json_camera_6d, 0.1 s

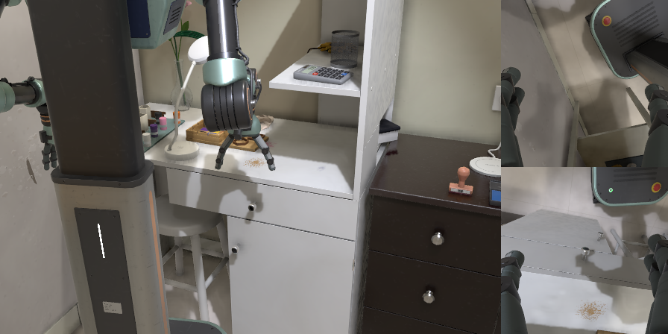R -15 -8 1453, 2 90 43, -99 -5 16, 126, tips 0 -75 146, 12 74 147, -12 74 147. L -531 13 1487, 2 90 43, 73 28 -63, 126, tips 0 75 145, 12 -74 147, -12 -74 147. Base. Camera 1462, -2 -90 -43
{"right": {"position": [-0.015, -0.008, 1.453], "rotation": [-0.164, 0.427, -0.889, -0.986, -0.053, 0.157], "gripper": 0.126, "thumb": [0.000, -0.075, 0.146], "index": [0.012, 0.074, 0.147], "middle": [-0.012, 0.074, 0.147]}, "left": {"position": [-0.531, 0.013, 1.487], "rotation": [0.686, -0.325, 0.651, 0.727, 0.282, -0.626], "gripper": 0.126, "thumb": [0.000, 0.075, 0.145], "index": [0.012, -0.074, 0.147], "middle": [-0.012, -0.074, 0.147]}, "base": [0.000, 0.000, 0.000]}

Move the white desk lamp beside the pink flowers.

{"right": {"position": [-0.015, -0.008, 1.453], "rotation": [-0.164, 0.427, -0.889, -0.986, -0.053, 0.157], "gripper": 0.126, "thumb": [0.000, -0.075, 0.146], "index": [0.012, 0.074, 0.147], "middle": [-0.012, 0.074, 0.147]}, "left": {"position": [-0.531, 0.013, 1.487], "rotation": [0.686, -0.325, 0.651, 0.728, 0.282, -0.625], "gripper": 0.126, "thumb": [0.000, 0.075, 0.145], "index": [0.012, -0.074, 0.147], "middle": [-0.012, -0.074, 0.147]}, "base": [0.000, 0.000, -0.020]}
